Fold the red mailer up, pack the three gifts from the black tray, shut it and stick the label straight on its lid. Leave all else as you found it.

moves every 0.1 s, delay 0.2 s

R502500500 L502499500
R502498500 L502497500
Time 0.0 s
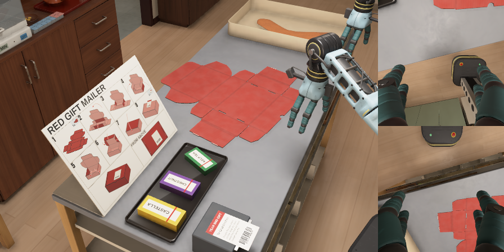C541 R638675563500600500433500426112t519434631i519566631m481566631r481434631e708651554 L583684477500600500567500574112t519566631i519434631m481434631r481566631e624660420

R502493500e498495500 L502492500e500493501
R502485500e499486500 L501485500e499485501
R502477500e499478500 L501477500e499477501
R502470500e496476499 L502469500e500472502
R502466500e494476498 L502466500e500470503
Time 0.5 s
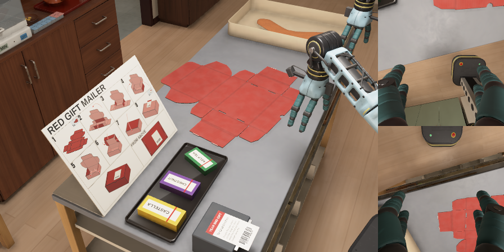C541 R638674564500600500433500426112t519434631i519566631m481566631r481434631e708649554 L583682477500600500567500574112t519566631i519434631m481434631r481566631e624658420

R502466500e494476497 L502465500e500469503
R502468500e496475498 L501468500e500470502
R502471500e497474499 L501470500e500471501
R502472500e498474500 L502471500e500472501
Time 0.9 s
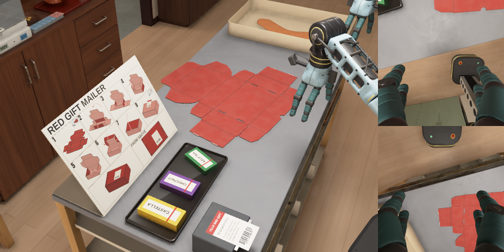C541 R638663564500600500433500426112t519434631i519566631m481566631r481434631e707641553 L583672477500600500567500574112t519566631i519434631m481434631r481566631e624649421

R502472500e499474500 L502472500e499472501
R502472500e498473500 L502471500e499472501
R502472500e499473500 L501471500e499472501
R502472500e499473500 L501471500e499472501
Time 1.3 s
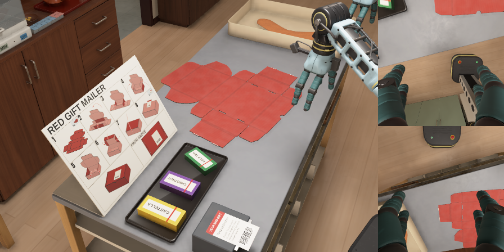C541 R638654563500600500433500426112t519434631i519566631m481566631r481434631e706632553 L583663477500600500567500574112t519566631i519434631m481434631r481566631e624640421

R502472500e499473500 L502472500e500472501
R502474500e501472501 L502475500e499473499
R502480500e504471503 L502480500e499476498
hold
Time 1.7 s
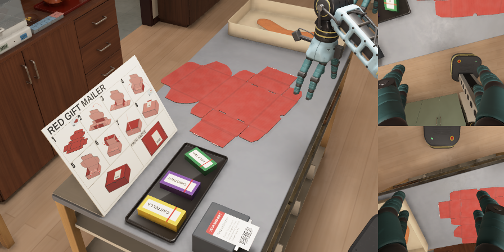C541 R638645564500600500433500426112t519434631i519566631m481566631r481434631e706623553 L583654477500600500567500574112t519566631i519434631m481434631r481566631e624631421

hold
hold
hold
hold
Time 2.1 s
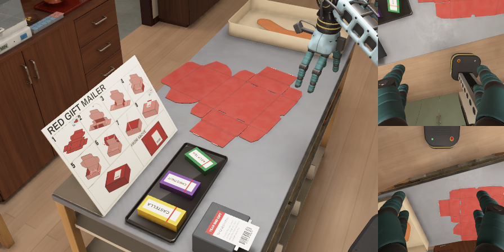C541 R638641564500600500433500426112t519434631i519566631m481566631r481434631e708615554 L583650477500600500567500574112t519566631i519434631m481434631r481566631e624625420

hold
B503502505
B512507518
B524514535
B535520550
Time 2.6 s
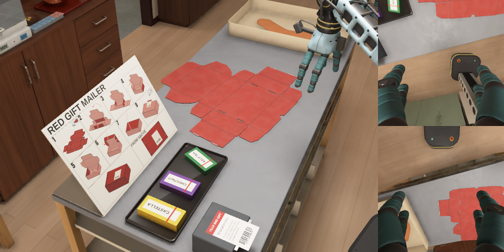C541 R637640563500600500433500426112t519434631i519566631m481566631r481434631e707615554 L583649476500600500567500574112t519566631i519434631m481434631r481566631e624625420

B540523558
B540524559
B535521552
B526515539
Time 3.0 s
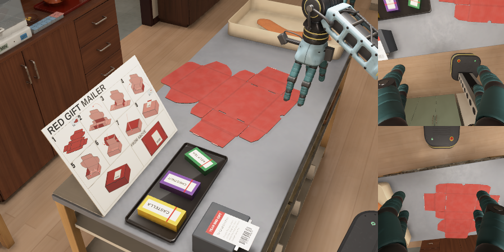C541 R611641554500600500444500417112t519434631i519566631m481566631r481434631e681616554 L568650460500600500556500583112t519566631i519434631m481434631r481566631e617625410

B514508521
hold
hold
hold
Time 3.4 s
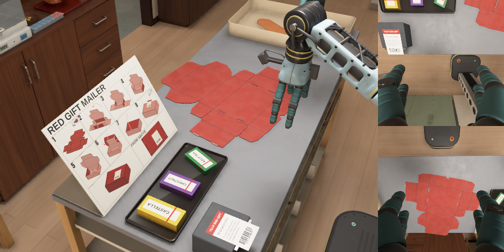C541 R589641541501600500454501411112t519434631i519566631m481566631r481434631e661615551 L558650443501600500546499589112t519566631i519434631m481434631r481566631e614625399

hold
hold
hold
hold
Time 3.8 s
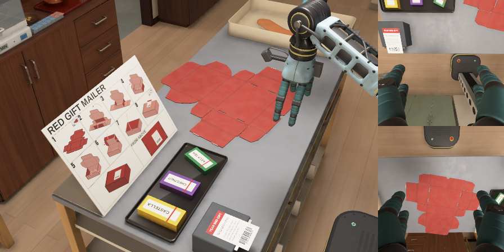C541 R590640542500600500454500411112t519434631i519566631m481566631r481434631e660616551 L559649444500600500546500589112t519566631i519434631m481434631r481566631e613625400

hold
hold
hold
R500503502500497501500t500501500i500499500m500499500r500501500 Lt500499500i500501500m500501500r500499500
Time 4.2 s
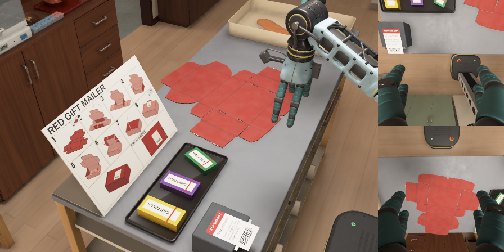C541 R590640542500600500454500411112t519434631i519566631m481566631r481434631e660615551 L559649444500600500546500589112t519566631i519434631m481434631r481566631e614625400

R495516515500481503500t500512500i500488500m500488500r500512500e504500520 Lt500488500i500512500m500512500r500488500
R490532529501463506500e508501536
R486544540502448508500t500511500i500489500m500489500r500511500 Lt500489500i500511500m500511500r500489500
R483550544503441510500t500511499i500490499m500490499r500510499 Lt500489500i500511500m500511500r500489500
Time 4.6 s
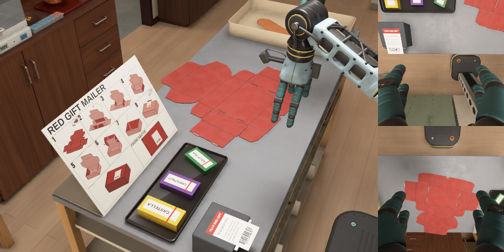C541 R589642543499600500459500409109t519438632i519563632m481563632r481437632e661615552 L559650444500600500546500589110t519563631i519437631m481437631r481563631e613625400

R482552545506439510500t500511500i500489500m500489500r500511500 Lt500489500i500511500m500511500r500489500
R481552544508439510500t500511500i500489500m500489500r500511500 Lt500489500i500511500m500511500r500489500
R481552545509439511500t500512500i500489500m500489500r500511500 Lt500489500i500511500m500511500r500489500
R481553546510438511500t500511500i500489500m500489500r500511500 Lt500489500i500511500m500511500r500489500
